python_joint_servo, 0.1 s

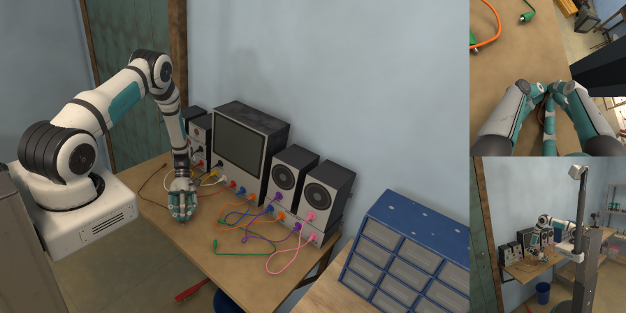R joints -22 70 93 157 -62 99, 412 50 19, -46 -56 -69, -60 77 -22, 15, tips 0 -16 146, 15 -5 147, 10 12 147, -4 14 145, -12 -8 145. Torso joints 895. Base. Camera -96 -623 853, 63 55 -55, 69 -72 7
arm.servo_j([-0.384, 1.216, 1.622, 2.738, -1.079, 1.720])
arm.gripper.move(0.015)
arm.move_thumb(0.000, -0.016, 0.146)
arm.move_index(0.015, -0.005, 0.147)
arm.move_middle(0.010, 0.012, 0.147)
arm.move_ring(-0.004, 0.014, 0.145)
arm.move_little(-0.012, -0.008, 0.145)
torso.move(0.895)
base.move(0.000, 0.000, 0.000)

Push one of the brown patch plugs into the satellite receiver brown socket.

arm.servo_j([-0.383, 1.222, 1.621, 2.737, -1.075, 1.721])
arm.gripper.move(0.017)
arm.move_middle(0.010, 0.013, 0.147)
arm.move_ring(-0.013, 0.013, 0.148)
arm.move_little(-0.018, -0.003, 0.148)
